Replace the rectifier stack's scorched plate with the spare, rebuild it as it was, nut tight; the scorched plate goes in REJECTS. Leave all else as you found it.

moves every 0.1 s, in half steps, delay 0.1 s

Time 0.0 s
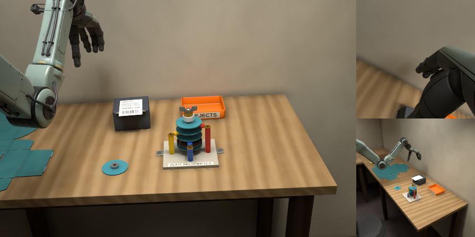C528 R422606567500600500513500599115t519487648i527625649m505626650r484626645e407606474

hold
R500496500
R500486500e500486500
R500472500e501472498
R500460500e500462500
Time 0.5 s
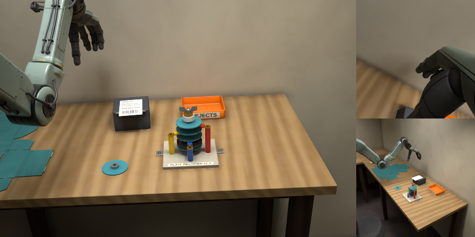C528 R422603567500600500513500599115t519487648i527625649m505626650r484626645e407603475

R501452498e502456505
R501450498e502456505
R500458500e499460502
R499462502e500462500
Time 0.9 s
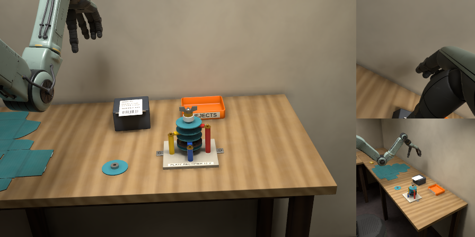C528 R422592567500600500513500599115t519487648i527625649m505626650r484626645e408594475

R500464500e498462499
R500460500e500460500
R500460500e500460500
R500462500e500460500
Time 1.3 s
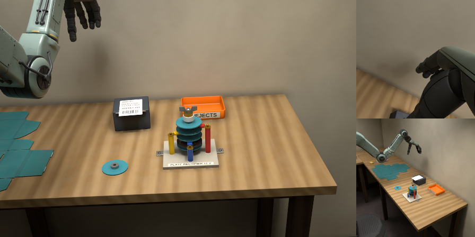C528 R422584567500600500513500599115t519487648i527625649m505626650r484626645e407585475

R500462500e499462497
R500462500e500460500
R500460500e500460500
R500464500e499462497
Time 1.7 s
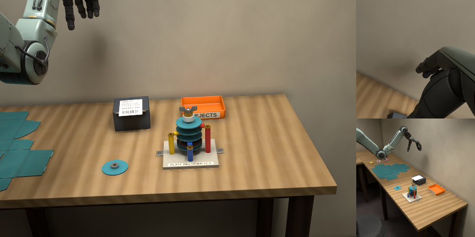C528 R422575567500600500513500599115t519487648i527625649m505626650r484626645e407576475

R500476500e498470495
Re498486495
hold
hold
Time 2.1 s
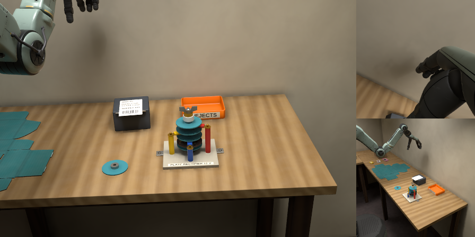C528 R422572567500600500513500599115t519487648i527625649m505626650r484626645e407572474

R500498500
hold
hold
B497500494
B491500484
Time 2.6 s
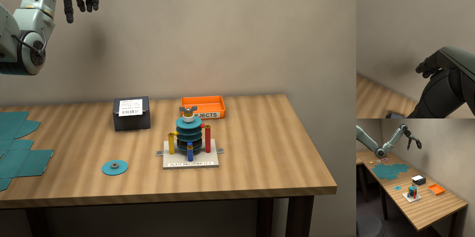C528 R422572567500600500513500599115t519487648i527625649m505626650r484626645e408572474

B484500473
R504496493 B478501463
B472501454
B468501448
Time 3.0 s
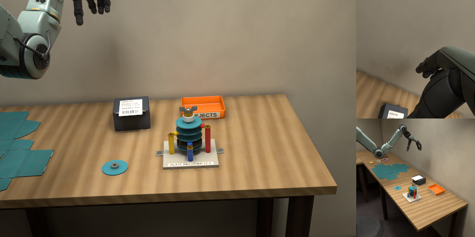C528 R438572555500600500523500597115t519487648i527625649m505626650r484626645e415572462

R499498497 B466502444
B464502439
B464502440
B464502441
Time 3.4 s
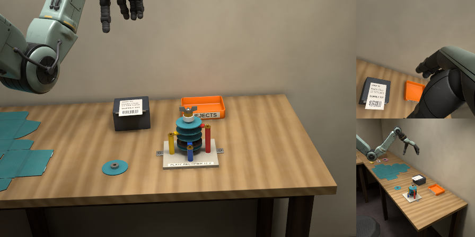C528 R463572528500600500540500592115t519487648i527625649m505626650r484626645e424572441

B466502443
B469502448
B473501456
B478501465
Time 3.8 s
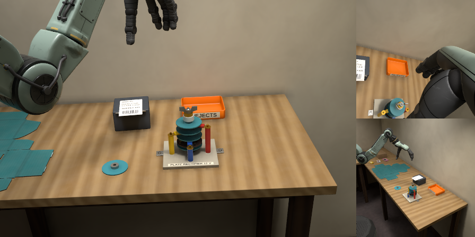C528 R482572499500600500555500584115t519487648i527625649m505626650r484626645e429572420

B483501473
R500502504 B490501483
R499502506 B497500494
R499502506 B505500496
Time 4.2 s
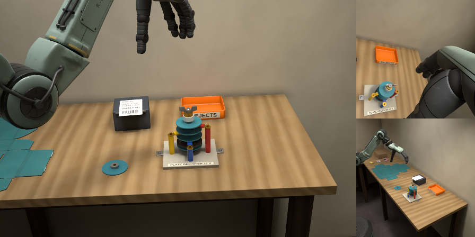C528 R488572486500600500561500580115t519487648i527625649m505626650r484626645e429572413

B514500492
B523500486
B531500481
B538499476
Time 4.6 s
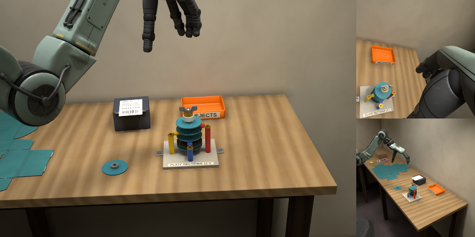C528 R495572489500600500563500578115t519487648i527625649m505626650r484626645e437572419

R504502500 B544499472
B550499470
B555499468
B558498465
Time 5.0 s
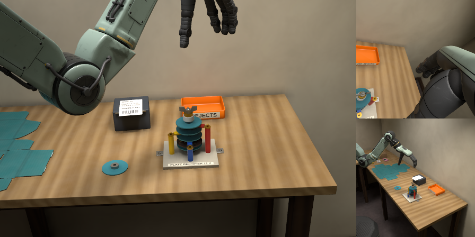C528 R520572494500600500569500572115t519487648i527625649m505626650r484626645e457572429

B559498464
B560498466
B559498467
B557498467
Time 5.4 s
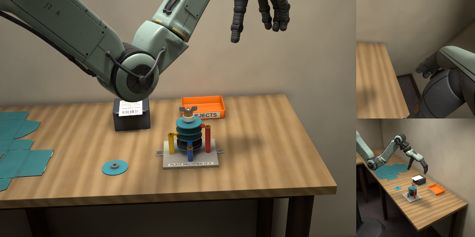C528 R552572497500600500577500564115t519487648i527625649m505626650r484626645e482572440

B554498469
B549499472
B544499475
B537499478
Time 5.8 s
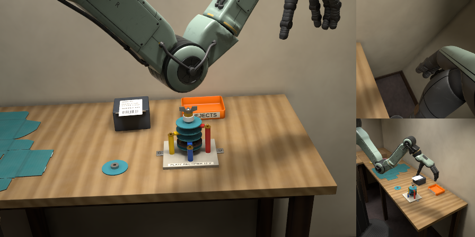C528 R581572498500600500582500557115t519487648i527625649m505626650r484626645e504572447

B529499483
B521499489
R494496499 B512500494
hold
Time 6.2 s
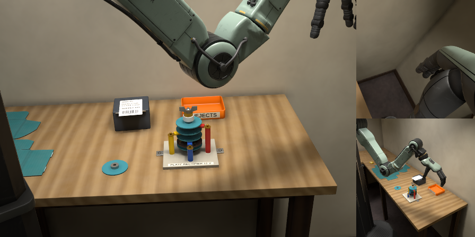C528 R595572496500600500585500553115t519487648i527625649m505626650r484626645e514572449

hold
hold
hold
hold
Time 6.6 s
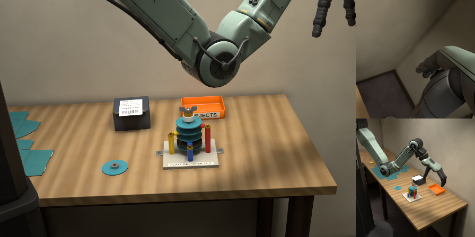C528 R594572496500600500585500553115t519487648i527625649m505626650r484626645e514572449

R475502504500486500500
R445500508500472500500
R431498510500466500500
R429500509500464500500
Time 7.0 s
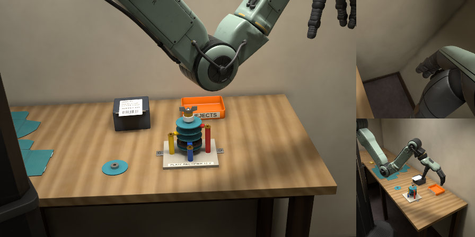C528 R589572497500600500579500561115t519487648i527625649m505626650r484626645e512574448

R432506511499464502500
R437510511501464503500
R439514512501464503500
R435518510499464502500
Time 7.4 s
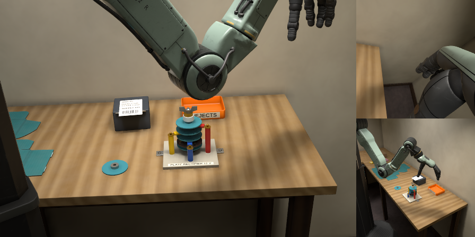C528 R574573500501600500559500580115t519487648i527625649m505626650r484626645e506578446

R425524511499464502500
R420534513501466503500
R418546512502468501500
R418554512500468500500
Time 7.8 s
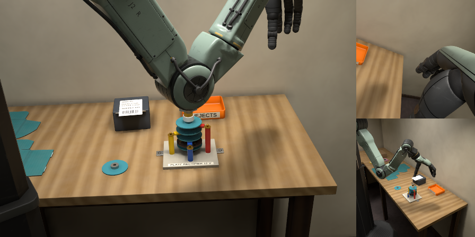C528 R556580502500600500533500594115t519487648i527625649m505626650r484626645e495585443

R420560513499468502500
R423562512501468503500
R423564512501468503500
R423564510499468502500
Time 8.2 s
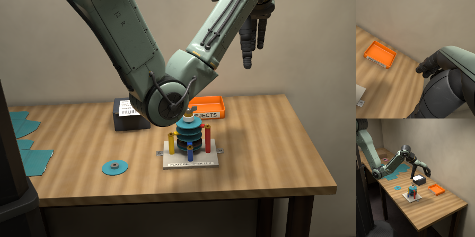C528 R538593505500600500508500600115t519487648i527625649m505626650r484626645e482590439

R425562511500468500500
R423562510502468501500
R423564510501468503500
R425564511499468502500
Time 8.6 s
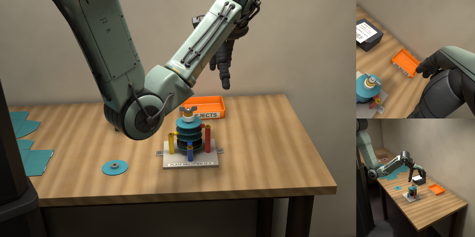C528 R521608508500600500483500599115t519487648i527625649m505626650r484626645e470594433

R430558511500470500500
R438550509502476501500
R465528506502486501500
R490508501
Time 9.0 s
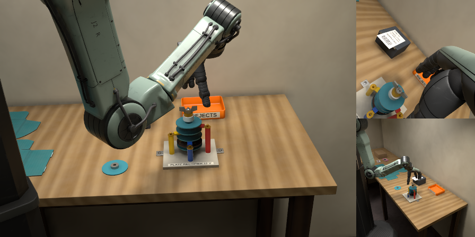C528 R506620510500600500463500593115t519487648i527625649m505626650r484626645e464595430

hold
hold
hold
hold
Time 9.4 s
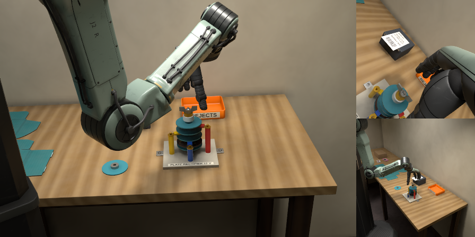C528 R506620510500600500463500593115t519487648i527625649m505626650r484626645e464595430

Rt521510503i501508497m500504500r500501500
Rt557546496i503524488m500520497r499509497
Rt571581475i506538475m500537489r497526489
Rt545604452i506536472m501546477r496532484
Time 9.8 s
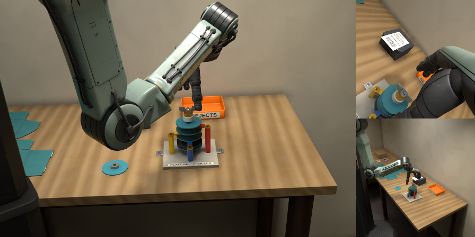C528 R506620510500600500463500593114t545500650i528634645m505633650r484629645e464595430

Rt496595445m501531481r495530481
Rt474560464i502511489m500516487r496521483
Rt483522487m500508493r498508493
Rt495501501i497494506m500496503r500499501
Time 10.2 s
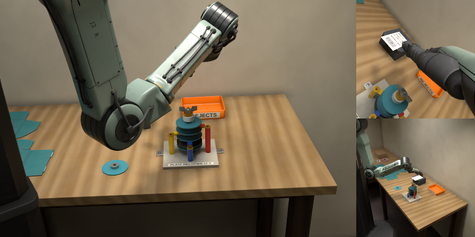C528 R506620510500600500463500593037t580616593i534667622m506677628r478666624e464595430

Rt496483512i489458527m499452524r501474517
Rt485468515i489418531m500394509r505414516
Rt471453509i494407518m502388465r508388473
Rt462450494i500432501m503427441r507414442
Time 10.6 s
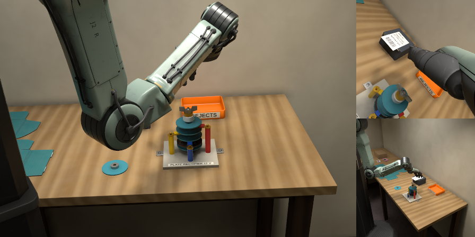C528 R506620510500600500463500593000t564598606i522608653m505599646r481608644e464595430

Rt472466490i501466495r504466445
Rt485482494i501485496
Rt492495497i500495498m500499496r500500492
R498504499t496498499i500496499
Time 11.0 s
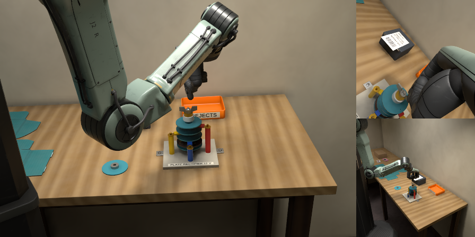C528 R506620510500600500463500593000t531555598i523560650m508553591r486548582e464595430

R500524491t497499499
R502544485500498500500t498500499
R500548488t499500499
R501540498
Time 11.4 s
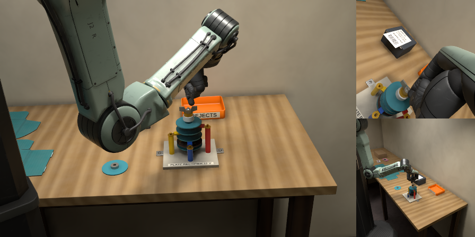C528 R506625508500600500462500593000t528553597i523558649m508553590r486548580e462595428

R517524519
R527508538
R513500551
R492498552i500502501
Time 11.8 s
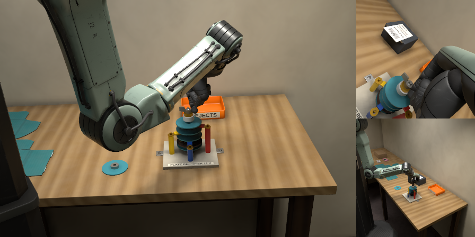C528 R509631513500600500462500592000t527553597i524555648m508553590r486548580e465594431

R465498538
R447498517i499503501
R448500487i499503501
R459498463
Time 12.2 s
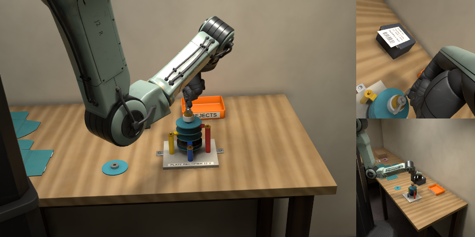C528 R503631520500600499462501593000t527553597i523557649m508553590r486548580e464595432

R484500450
R510500449
R535500462i500497499
R551500482
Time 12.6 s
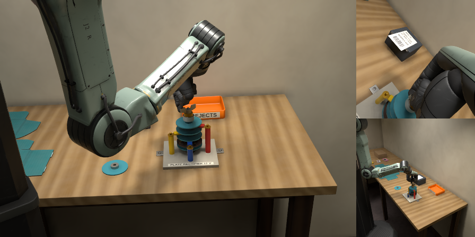C528 R500630510500600500462500593000t527553597i522562650m508553590r486548580e458595425

R551500510
R542500535i501496499
R520498550i500497499
R495498554
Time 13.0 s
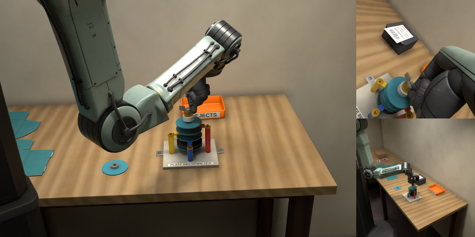C528 R509630513499600500462500592000t527553597i524555648m508553590r486548580e465594431

R468500542i500502501
R449500522
R446500491i499503501
R458498465
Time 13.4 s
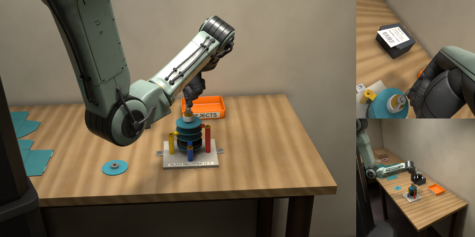C528 R503630520500600499462500593000t527552597i524556648m508553590r486548580e464594432

R481500451i499502500
R507500447
R531500460i500499500
R550500480
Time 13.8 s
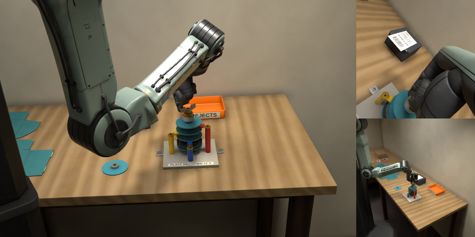C528 R500630510500600500462500593000t527553597i523559649m508553590r486548580e458595425

R552500508i500499500
R546500532
R523500549i500499500
R500500555
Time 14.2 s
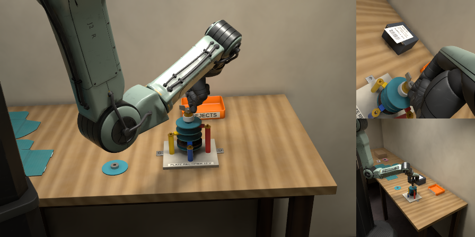C528 R509630512500600500462500592000t527553597i523556648m508553590r486548580e465594431

R492500535
R493498512
hold
hold
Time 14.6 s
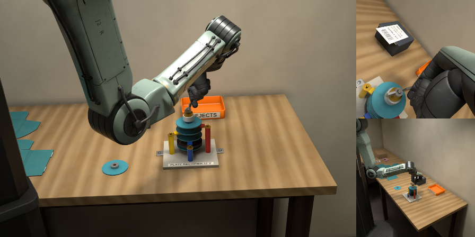C528 R508630519500600500462500593000t527553597i523556648m508553590r486548580e467594433

R478500506
R453500511i500502501
R447500493
R455500470i499503501
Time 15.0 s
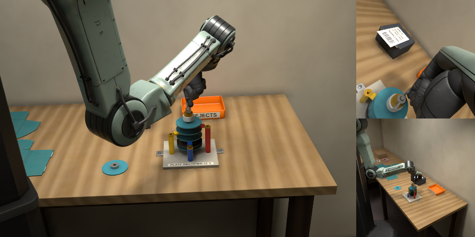C528 R504630520500600500462500593000t527553597i523556649m508553590r486548580e464594432

R478500453
R504500447
R530500457i500498499
R549500477
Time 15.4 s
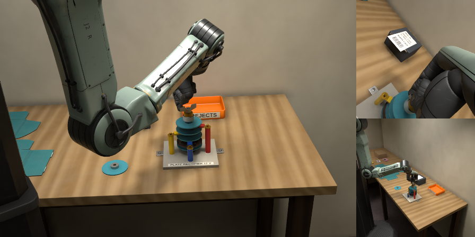C528 R499630511500600500462500593000t527553597i522562650m508553590r486548580e458595425

R552500506i500497499
R547500531i500499500
R526498549i500499500
R501498556i500499500
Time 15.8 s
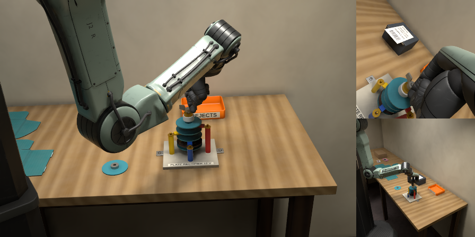C528 R509630512500600500462500592000t527553597i523557649m508553590r486548580e465594431

R472500546
R451500526
R446500495i499502501
R453498469i499503501
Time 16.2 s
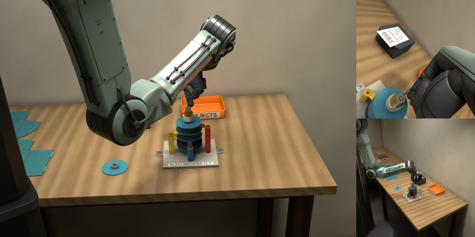C528 R503630520500600500462500593000t527553597i523556648m508553590r486548580e463595431

R476498452
R501500448
R528500458
R548500476i500497499
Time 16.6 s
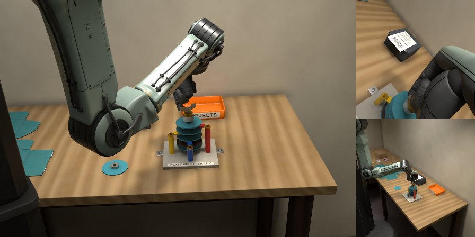C528 R499629510500600500462500593000t527553597i523561650m508553590r486548580e458595425

R554500502i501496499
R549500527i501496498
R527500547i500498499
R501500556i500499500
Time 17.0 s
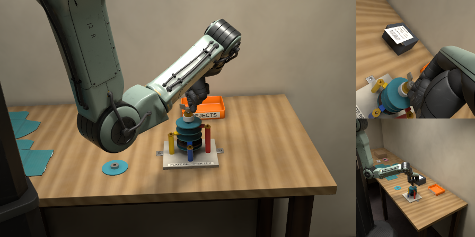C528 R509629512500600500462500592000t527553597i524554647m508553590r486548580e465594431

R473500545
R451498526i500501501
R447498496
R456494476i500502501
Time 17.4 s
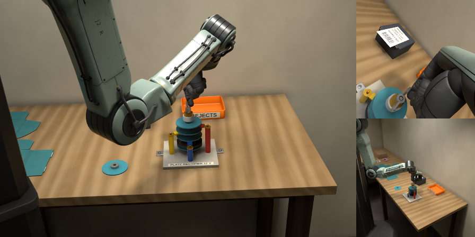C528 R504629520500600499462501593000t527553597i524556648m508553590r486548580e465594432

R481480480
R506466494
R525466491
R533478482
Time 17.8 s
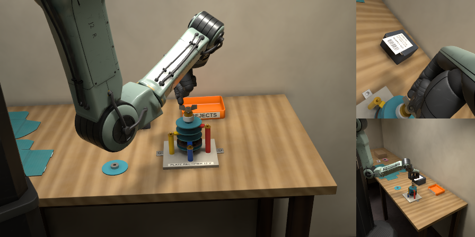C528 R500624516500600500462500593000t527553597i524558649m508553590r486548580e463595430

R522488485
hold
hold
hold
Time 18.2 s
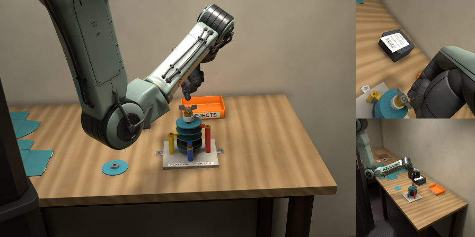C528 R504622514500600500462500593000t527553597i524558649m508553590r486548580e464595430

hold
R502500501
R502500501
R502500501
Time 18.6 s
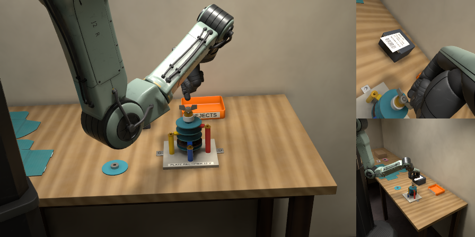C528 R504622514500600500462500593000t527553597i524558649m508553590r486548580e464595431

hold
hold
hold
Rt499500508i498510503
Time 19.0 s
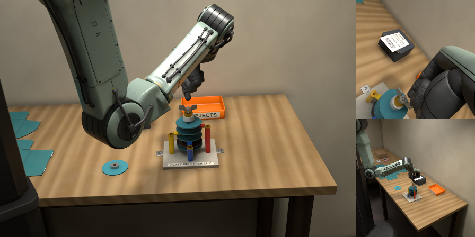C528 R504622514500600500462500593000t527553597i524558649m508553590r486548580e464595431

Rt498492532i497527505
Rt494465550i496550503
Rt493439541i498549499
Rt495446520
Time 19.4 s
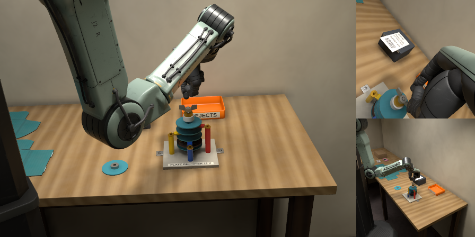C528 R504622514500600500462500593020t523534640i520596654m508553590r486548580e464595431

Rt498467500i500517496
Rt500488497i500511497
hold
hold
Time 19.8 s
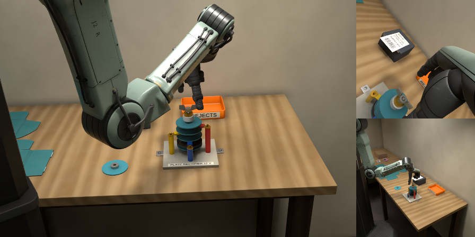C528 R504622514500600500462500593080t520489648i520623649m508553590r486548580e464595431

hold
R500512500502502501500t500506501i500498500
R500524500505504503500t500510501i500495501
R498528499507504504500t500512501i500492501
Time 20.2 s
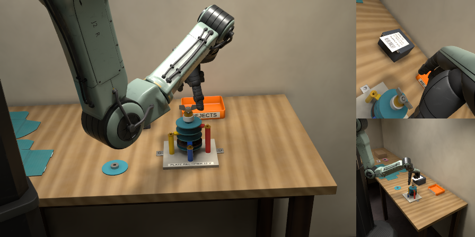C528 R504624514499600501463499593078t520491648i520623649m508553590r486548580e463595429

R497528501506504501500t500511500i500491501
R499528502t500510500i500490501
R500530500t500510499i500490500
R500528500t500510496i500490500
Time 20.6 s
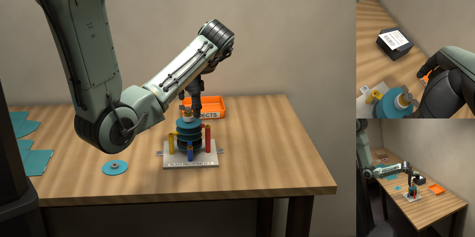C528 R504630515498600504465495594058t520505649i520612650m508553590r486548580e461595427

R500526500t500511489i500489496
R500516500t501511483i500489491
Rt501508486i501490486
Rt502507491i502491485
